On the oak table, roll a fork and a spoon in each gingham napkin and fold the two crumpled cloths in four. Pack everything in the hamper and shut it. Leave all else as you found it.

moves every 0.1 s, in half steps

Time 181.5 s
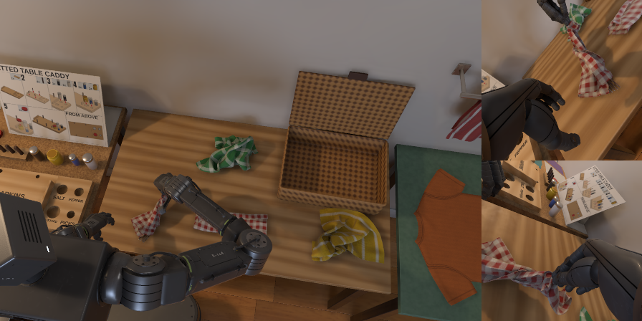C563 R441817377500600501429500570000t513539605i518543606m503539606r490538602l477540592e512761312 L391827346500600500459501409049t513491604i517430605m503430606r490430602l477428592e312786293

R505486526498512500500
R505488520498510500500
R503492512
hold
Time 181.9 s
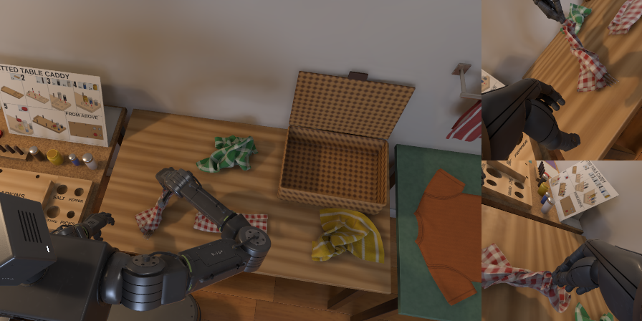C563 R442815381500600499433500574000t513539605i518543606m503539606r490538602l477540592e511761313 L391827346500600500459501409049t513491604i517430605m503430606r490430602l477428592e312786293

hold
hold
hold
hold
hold
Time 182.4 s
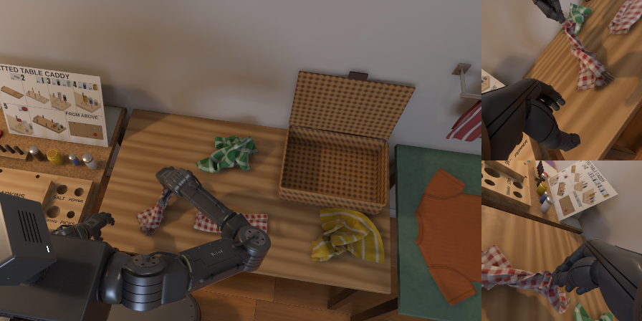C563 R442815381500600499434500575000t513539605i518543606m503539606r490538602l477540592e511761313 L391827346500600500459501409049t513491604i517430605m503430606r490430602l477428592e312786293

hold
hold
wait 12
R498496504500502500500 L498498500500502500500
R496492510500504500500 L494496502500504500500
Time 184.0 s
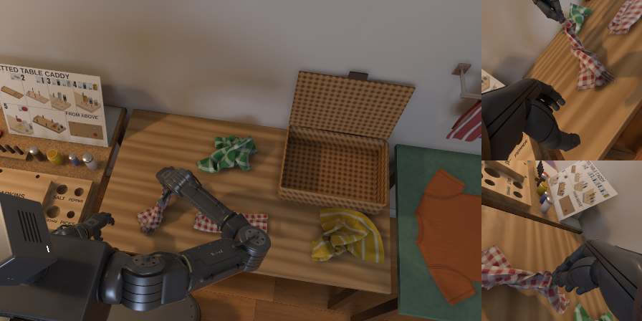C563 R442815382500600499434500575000t513539605i518543606m503539606r490538602l477540592e511761313 L391827346500600500459500409049t513491604i517430605m503430606r490430602l477428592e312786293

R497488520500508500500 L492496504500508500500
R495486524500512500500 L490494506500510500500
R495484528500514500500 L490494508500510500500
R493484528502514500500 L488494509500510500500
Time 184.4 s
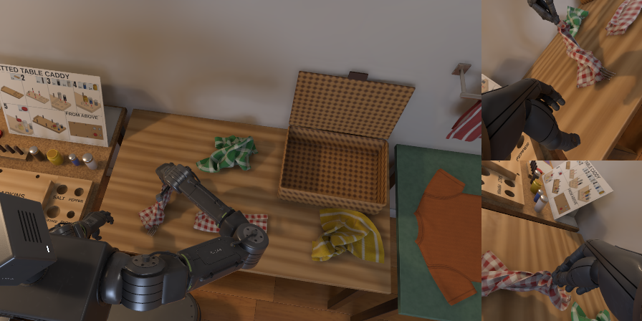C563 R441813385499600499438501578000t513539605i518543606m503539606r490538602l477540592e509761316 L390827347500600500455500411049t513491604i517430605m503430606r490430602l477428592e309785295

R495482530502512500500 L488494509500512500500
R495484530502512500500 L488494509500512500500
R495484530500512500500t501517493i499489495 L488494509500512500500
R493484528500514500500t502520492i498487495m501494497 L488494509500510500500
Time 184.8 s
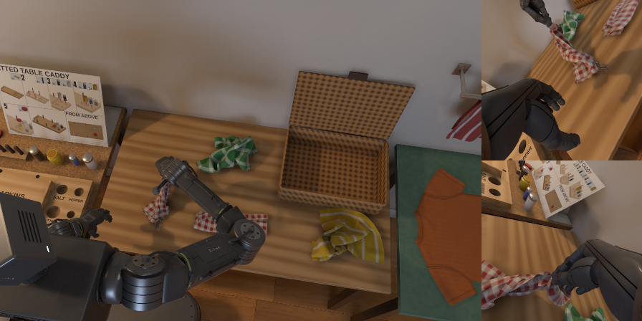C563 R440811390499600500443500582000t513539605i519543606m503539606r490538602l477540592e507762319 L388826349500600500449500414049t513491604i517430605m503430606r490430602l477428592e306783298

R495484528500514498500t502523490i498486494m501493496 L488494509500510500500
R495482528500514500500t503526487i497484493m501492495 L490492508500510500500
R495482528500514500500t503530485i501481492m500491495 L490492508500512500500
R495480528502512500500t503532483i500479491 L488494509500512500500
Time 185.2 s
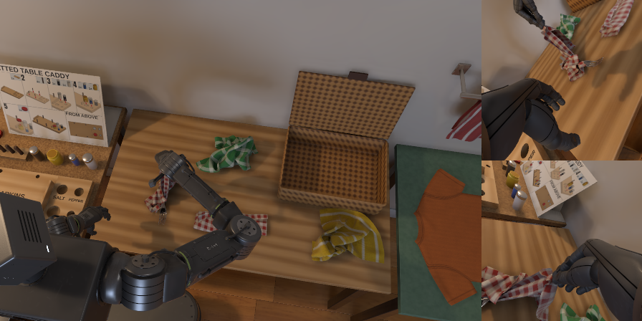C563 R440808395499600499450500586000t513540605i518545606m503537605r490538602l477540592e504762322 L386825350500600500444500417049t513491604i517430605m503430606r490430602l477428592e304782301

R495480526502512500500 L488494509500512500500
R495478526500510500500m501496497 L488494509500510500500
R493476524500506500500 L490494508500510500500
R493472522 L490492508500510500500
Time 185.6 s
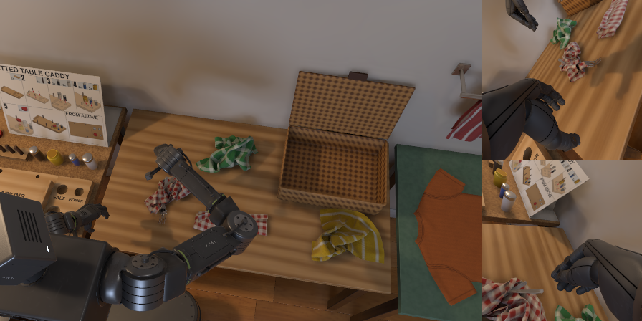C563 R439805400499600499455500589000t511544603i519543606m504532601r490538602l477540592e502762325 L385824352500600500439500421049t513491604i517430605m503430606r490430602l477428592e301779304

R495472518t501493501i499499499m499510504r500504500l500504500 L490492508500512500500
R493470516i499499500 L490492508500510500500
R495472514r500503500 L490494506500510500500
R495474512t502501500i498493498m499507504e497484518 L490494506500510500500
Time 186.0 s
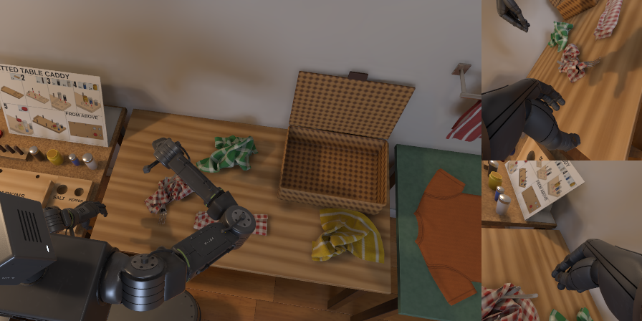C563 R438801403499600499455500589000t512543602i519545606m504533601r490542602l477543592e501761328 L383823354500600500435500424049t513491604i517430605m503430606r490430602l477428592e298777307

R496478510t501500500i499493498m499507504 L492496504
R496482508t500495501i500496499m499508505 L492496504500506500500
R498488506t500493501i500498499 L496498502
hold
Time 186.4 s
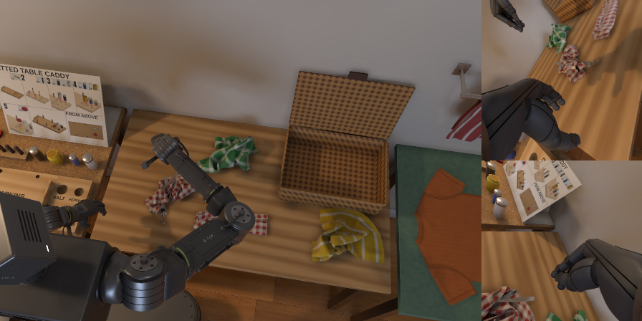C563 R438798405500600499455500589000t512543602i519544606m504533601r490542602l477544592e500759330 L382823355500600500432500427049t513491604i517430605m503430606r490430602l477428592e296775309

Rt499495501m498508505
Rt499496500i500498499
hold
Rt499496500i501499500
hold
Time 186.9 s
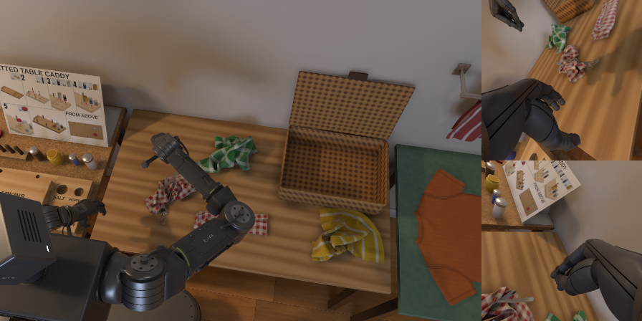C563 R438798405500600499455500589000t512541601i520543606m504532600r490542602l477544592e500759330 L382823355500600500432500427049t513491604i517430605m503430606r490430602l477428592e296775309

Rt498497500
R500498496m497509505 L500498496
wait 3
Ri500499500
Rt497496500i501500500
hold
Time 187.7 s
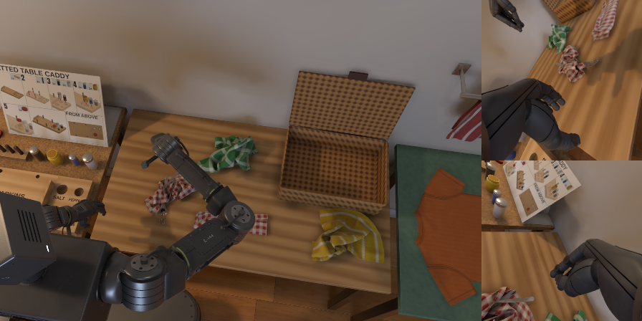C563 R438798405500600499455500589000t513541600i521543606m504532600r490542602l477544592e500759330 L382822354500600500432500427049t513491604i517430605m503430606r490430602l477428592e296775309

R506502496t497494501i500502501m497510506r500502500l500502500 L508500504500504500500t500495500i500506500m500506499r500505500l500506500
R514510495t496484503i501509502m496518507r499510501l499508501 L519500513500510500500
R526520495t496474503i500519503m495527507r500520501l499515501 L533502527500520500500t500495500r500505500
R536532494t496472502i501519502m497522503r500519500l501515500 L548504540500528500500t500499500i500501500m501500500r500503500
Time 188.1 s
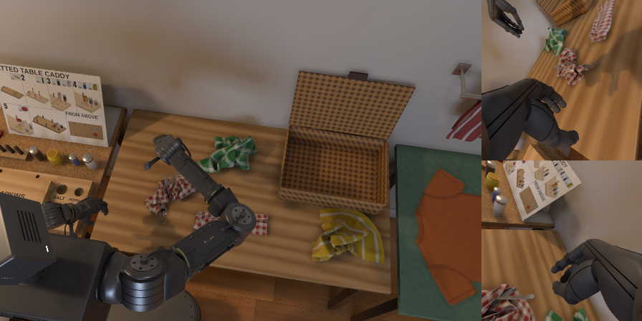C563 R440800404500600499455500589016t510525602i522556608m500551607r489556603l476554593e501759329 L385823357500600500427500432039t513487604i517435605m503436605r490435602l477434592e298776311

R542538492t499483500i499512499m499514500r500512499l501511499 L558506549502532500500t500494499i500502500m500501500
R546542490t501492500i498508499m500509500r501504499l501507499 L562506551500534500500t499500500i501500500m500499500
R548542490t502498501m500506500r501501499l500506499 L564506553500536498500t500496500i500503500m500501500
R548542490t502501501i498501499 L564504553500536498500t500501500i500501500m500501500
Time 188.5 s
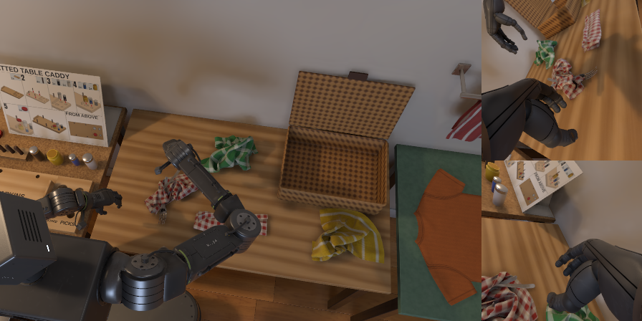C563 R447806403499600499455500589039t510512603i520567608m500562606r489563602l477564592e504760325 L395824365500600500415500447035t513484604i518437605m503435605r490436602l477434592e305779322

R548542490i498498498 L564504553502536498500t500496500i500502500m500501500
R548542490t501502501 L564504553502536500500t500501500i500499500
R548544490 L562506553502536500500
R548542492 L562506553500536500500i500499500
